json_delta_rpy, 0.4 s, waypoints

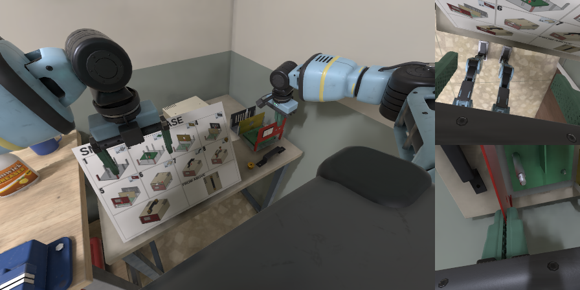R 491 -555 122, 0 -20 -98, 100 1 0, 2. L 431 -31 267, 0 0 -100, 0 -100 0, 110. Base. Camera 121 -42 566, 61 -36 -70, -51 -86 0

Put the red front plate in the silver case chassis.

{"right": {"position": {"x": 0.6, "y": 1.2, "z": -27.2}, "rotation": {"roll": 0.0, "pitch": 0.0, "yaw": -0.5}, "grip": 0.00}, "left": {"position": {"x": 0.0, "y": 0.1, "z": 0.2}}, "base": {"forward": 0.0, "left": 0.1, "turn_left": 0.0}}
